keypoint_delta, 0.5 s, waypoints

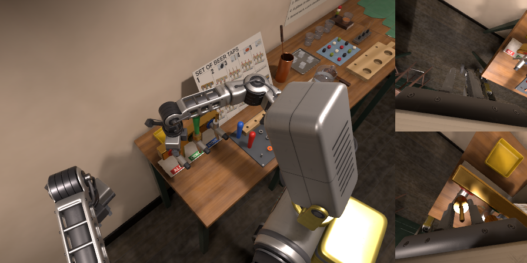R -100 865 520, 0 100 0, 4 0 100, 31. L -265 699 215, 0 100 0, 59 0 81, 26. Base. Camera 1052, -2 82 57, 100 3 0

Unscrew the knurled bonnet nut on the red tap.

R499500501506500530493500468 L500500500 B500500500
